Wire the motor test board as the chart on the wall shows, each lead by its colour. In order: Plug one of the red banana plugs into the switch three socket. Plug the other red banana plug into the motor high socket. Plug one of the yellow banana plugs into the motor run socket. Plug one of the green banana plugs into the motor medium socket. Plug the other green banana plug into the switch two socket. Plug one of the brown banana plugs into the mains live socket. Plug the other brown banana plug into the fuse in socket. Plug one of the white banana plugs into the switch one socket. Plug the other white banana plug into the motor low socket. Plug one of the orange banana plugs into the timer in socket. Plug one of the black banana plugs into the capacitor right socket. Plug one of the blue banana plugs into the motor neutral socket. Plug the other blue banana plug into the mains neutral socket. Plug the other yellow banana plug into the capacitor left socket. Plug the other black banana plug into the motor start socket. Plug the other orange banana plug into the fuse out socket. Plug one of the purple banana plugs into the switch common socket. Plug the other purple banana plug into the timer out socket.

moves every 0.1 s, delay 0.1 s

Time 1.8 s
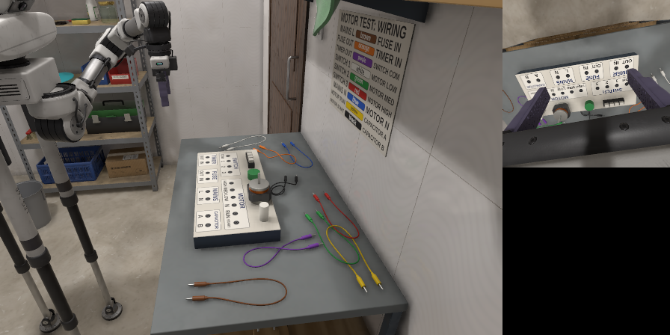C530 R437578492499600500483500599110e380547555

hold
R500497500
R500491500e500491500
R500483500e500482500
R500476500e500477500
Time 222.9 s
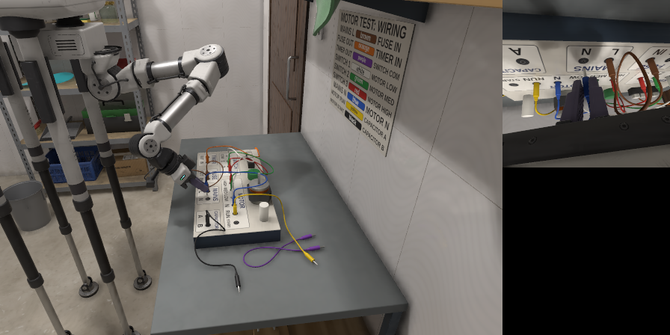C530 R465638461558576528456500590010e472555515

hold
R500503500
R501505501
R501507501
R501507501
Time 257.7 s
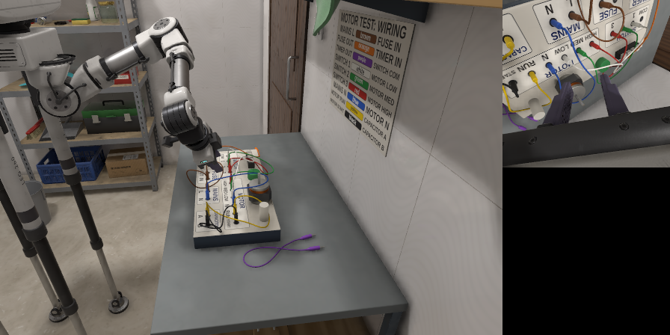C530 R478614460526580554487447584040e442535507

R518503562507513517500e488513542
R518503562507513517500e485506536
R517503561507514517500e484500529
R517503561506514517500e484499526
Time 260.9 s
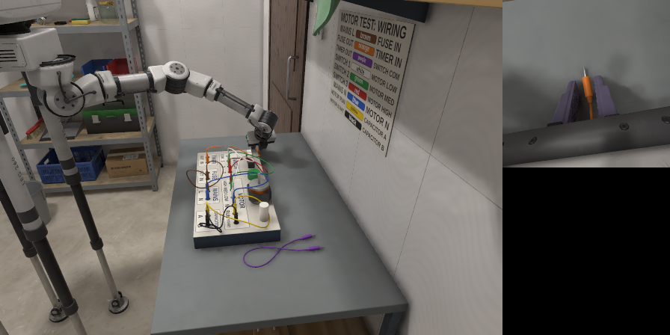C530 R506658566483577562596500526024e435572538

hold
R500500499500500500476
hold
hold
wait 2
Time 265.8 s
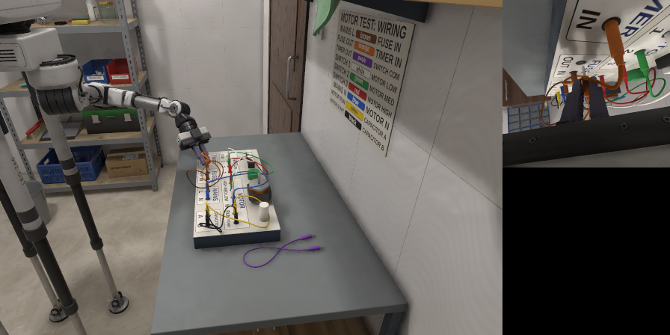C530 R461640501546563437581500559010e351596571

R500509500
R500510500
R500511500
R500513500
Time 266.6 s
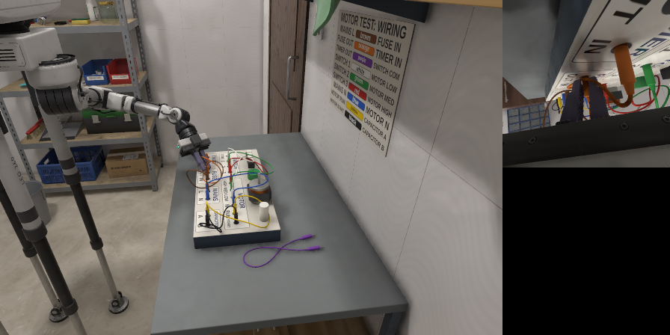C530 R461645500547561436581500559010e350600570

hold
R500506500
R500503500
R500501500
R500499500
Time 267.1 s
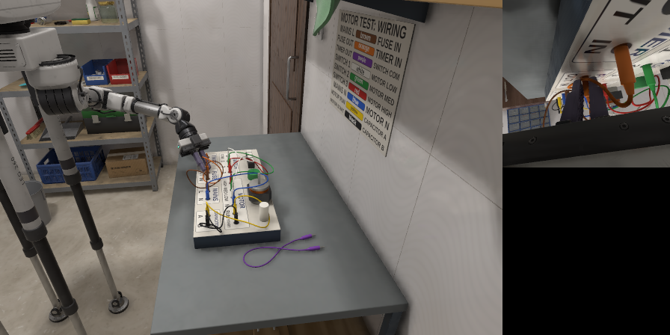C530 R461645500546562436581500559010e350600570

hold
hold
R500499500500500500510
hold
hold
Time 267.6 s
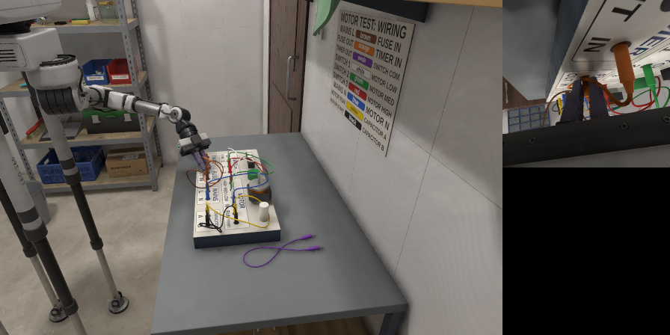C530 R461645500546563437581501559010e351599571

hold
hold
hold
R499499502
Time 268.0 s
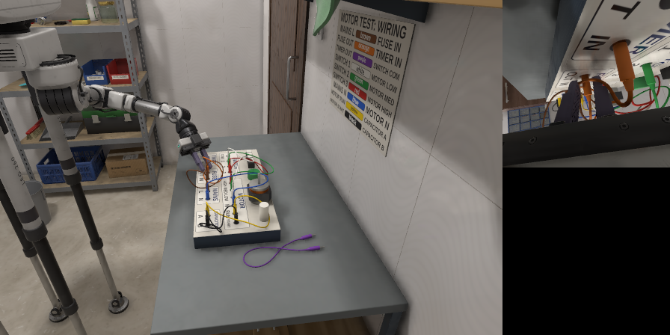C530 R461645500546563437581500559020e351599571

R496496505
R492490510
R487483517
R483476523
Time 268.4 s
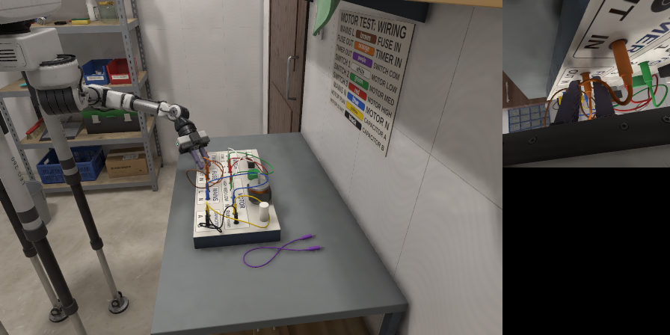C530 R459643502546563437581501559020e348598570

R480471528501500500500e471483498
R482468525503501498500e474481498
R489468516505503495500e483483499
R501470502509506491520
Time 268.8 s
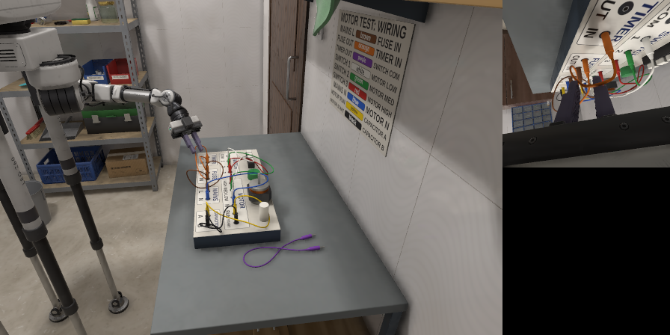C530 R452631513546564438581498559020e337591570

R514474487514508488500
R525480473518510485500
R534487463520511484500
R539493456520511484500
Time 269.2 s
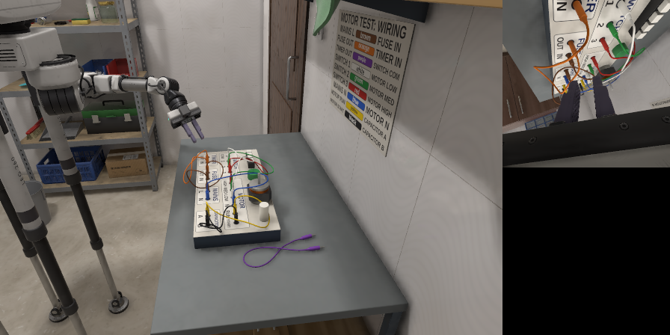C530 R457620509551567445584474547020e342585572

R542497453520511485500
R542499452520511486500
R542500451521510487500e583485491
R542500451521510487500
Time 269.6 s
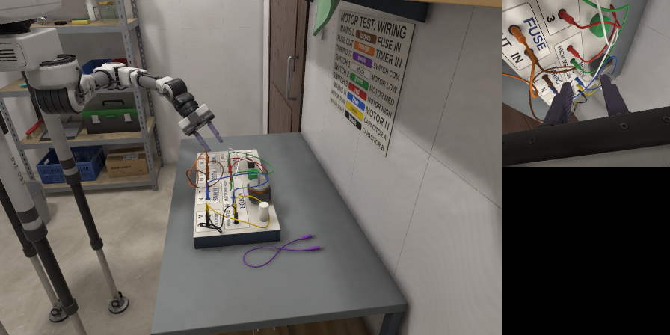C530 R473619490557569456581446520040e372577575

R542499451522511488500
R543499452522511489500
R542500451523511490500
R542500451523511491500
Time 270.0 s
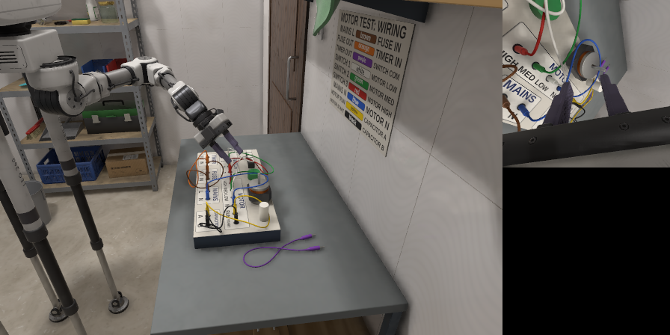C530 R491619469563571469571431487040e407571564

R542500451523511492500
R541500451523511493500e555475438
R541500451524511493500
R541501452524511494500
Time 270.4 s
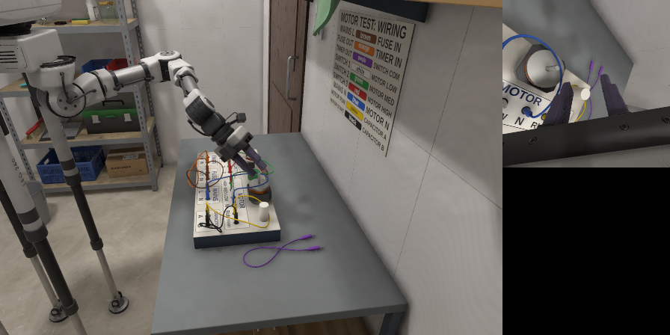C530 R508619448568571481557433453040e433561540

R540503453525511495500
R538508456525511496500
R533516461525511497500e520500432
R527527468525511498500e514507438
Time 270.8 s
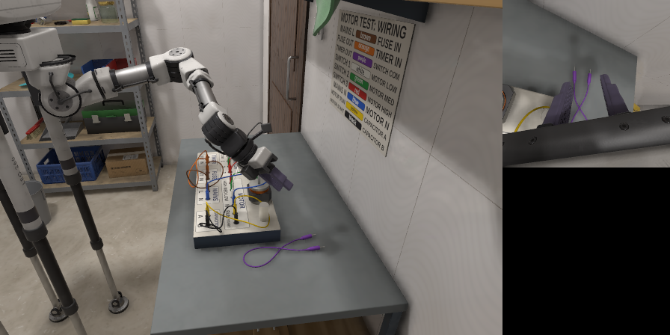C530 R525620428571570495542452423040e448556510

R522537475525511498500e510516443
R516543482524510499500e506521450
R512541487521509500500
R509533491517507500500
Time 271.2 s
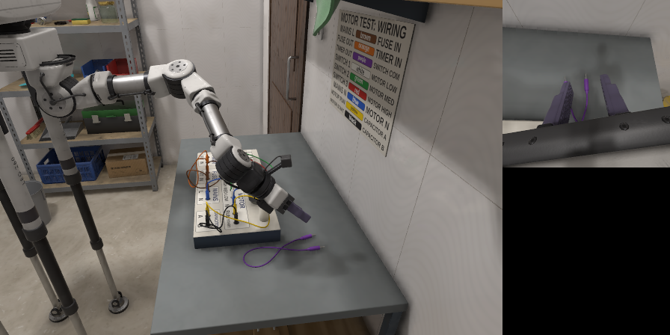C530 R535634416573567508526482405040e452562486

R506523495511504500500
R503513498506502500500
R501506500
R500502501501500500500
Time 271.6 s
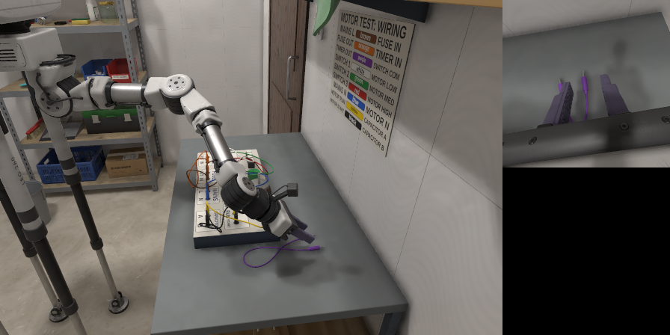C530 R537644412574566514519499402040e452569475

hold
hold
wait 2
R501500501
hold
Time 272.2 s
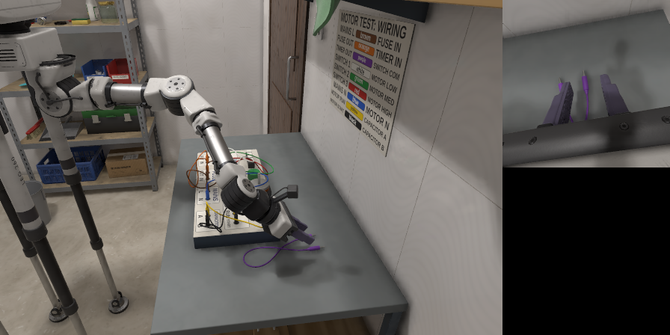C530 R537644413574565515519500402040e452569475

hold
hold
R504507502500500500484
R508514505
R511521507
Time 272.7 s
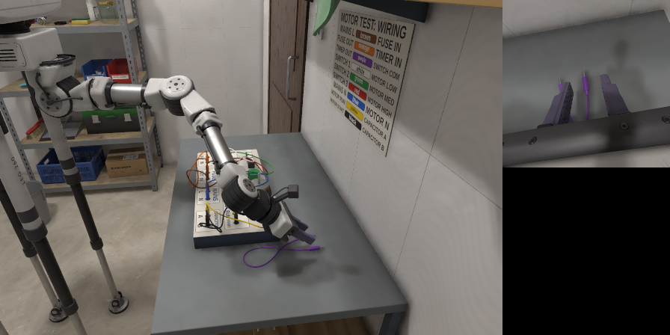C530 R538645413574565515519500402040e452570475

R512524508
R509523506
R506519504500501499500
R504513501e499506495
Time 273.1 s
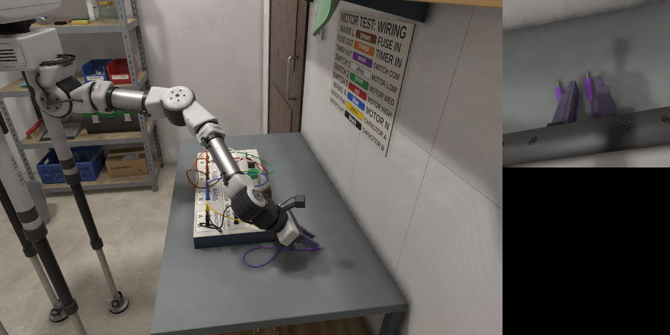C530 R543655416574566515519500402024e451577473

R502508501
hold
hold
R499500500500500500476
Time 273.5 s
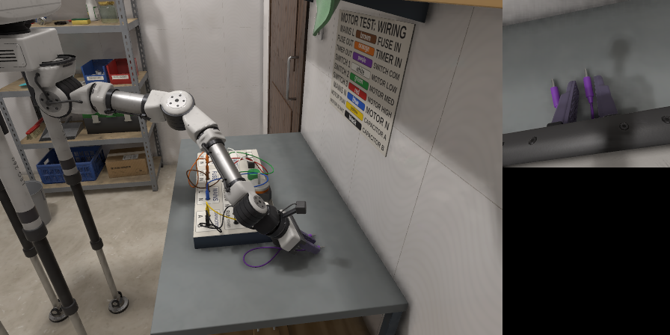C530 R544658416575565514518500402024e451579472

hold
hold
hold
hold
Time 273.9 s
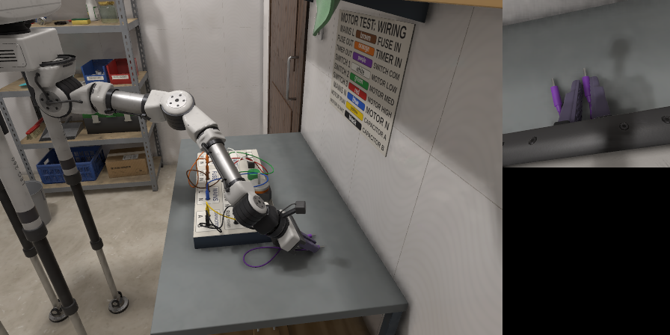C530 R544658416575565514518500402010e451579472

hold
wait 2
R500497500
R500492500
R500484500
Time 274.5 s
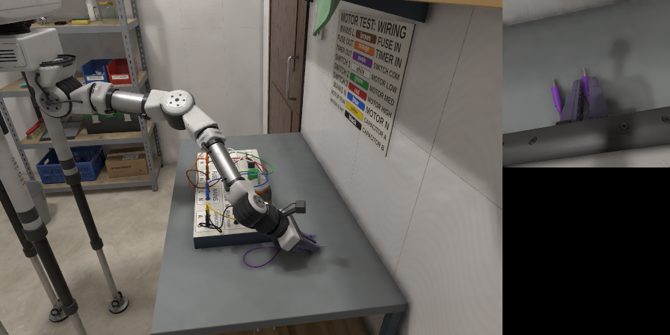C530 R544658416575565514518500402010e451579472

R500477500
R501468500498498500500
R502460500495496500500
R503451500491494499500e501473511
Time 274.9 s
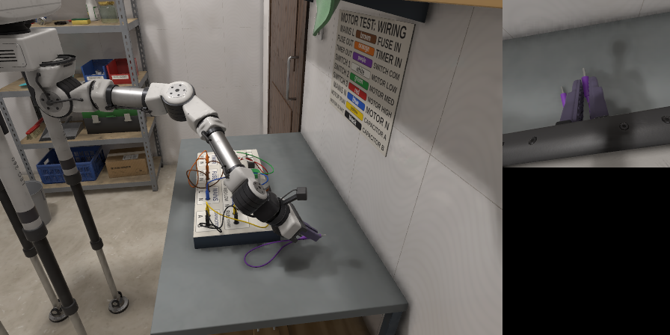C530 R544646416575565514520498402010e452573475

R503446500487492499500e500472514
R504444500483489499500e499473513
R505444501480487498500e498476514
R505444500477486496500e497478516
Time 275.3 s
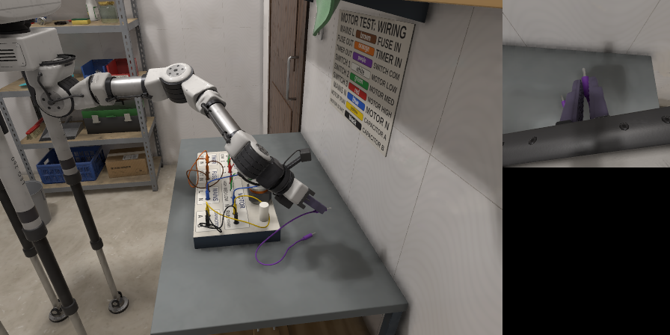C530 R546624416574567510533477409010e452562481

R504446500475485494500e497482517
R504447500474485492500e497485517
R504448500473486490500e497486517
R505448501472486489500e496488518
